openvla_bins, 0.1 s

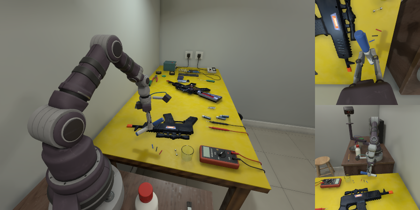R -31 80 589, 12 88 46, 7 45 -89, 16. Camera 1231, 0 -86 -50

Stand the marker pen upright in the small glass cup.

137 127 122 127 137 117 1
